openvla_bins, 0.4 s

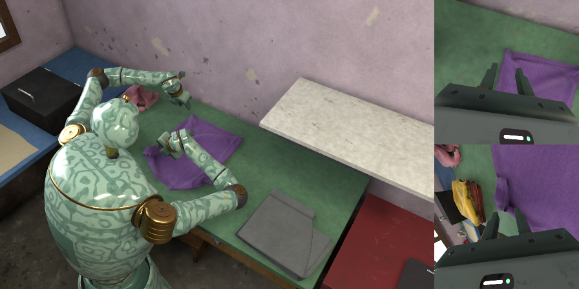R -227 24 1645, -46 19 87, 68 70 21, 34. L -150 -182 1823, 23 41 88, 82 40 -40, 40. Base. Camera 1296, 0 -69 -72

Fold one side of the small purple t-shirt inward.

113 134 135 133 117 131 78 130 128 141 131 128 124 92 128 128 128
